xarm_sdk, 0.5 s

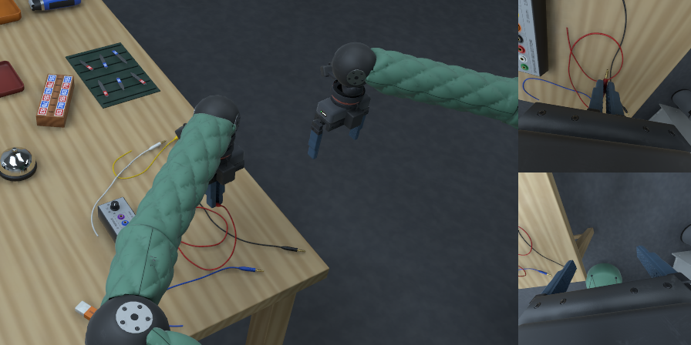R 836 -203 161, 0 0 -100, 0 -100 0, 110. L 879 75 95, -10 -1 -100, 3 -100 0, 7. Camera 83 742 1214, 51 -50 -70, -60 -79 12
right.set_servo_cartesian([835.6, -203.1, 161.2, 180.0, 0.1, 0.0])
right.set_gripper_position(850)
left.set_servo_cartesian([879.3, 74.9, 95.0, 179.7, 5.6, 1.6])
left.set_gripper_position(55)

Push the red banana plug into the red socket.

right.set_servo_cartesian([835.4, -203.3, 161.3, 179.9, 0.1, 0.0])
left.set_servo_cartesian([884.7, 134.8, 102.0, 179.9, 21.0, 16.7])
left.set_gripper_position(0)
